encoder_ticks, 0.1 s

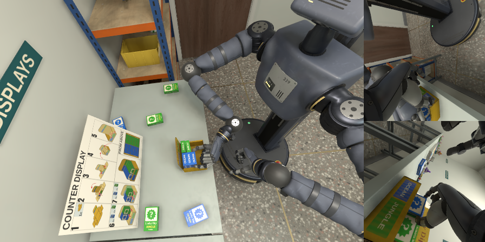R joints 77 8 -108 111 -9 -82 22, 525 89 87, 93 -26 -27, 27 96 1, 37, tips 14 11 124, 15 81 125, 6 45 63, -10 42 56, -22 42 51. L joints 75 77 -88 135 97 -49 -107, 384 178 70, 64 -29 -71, 69 63 36, 43, tips 15 -7 124, 15 -86 126, 6 -43 74, -10 -40 66, -22 -39 59. Torso joints 616. Base. Camera 595 310 829, -10 -49 -87, -92 37 -11
2920,2143,815,3306,1942,1115,2301,37,14,11,124,15,81,125,6,45,63,-10,42,56,-22,42,51,2906,2927,1045,3589,3149,1493,834,43,15,-7,124,15,-86,126,6,-43,74,-10,-40,66,-22,-39,59,616,0,0,2048

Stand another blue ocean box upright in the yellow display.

2920,2143,815,3306,1942,1116,2301,42,14,7,124,15,85,125,6,44,63,-10,42,57,-22,42,51,2906,2927,1045,3589,3149,1493,834,43,15,-7,124,15,-87,126,6,-43,74,-10,-40,66,-21,-39,59,616,0,0,2048
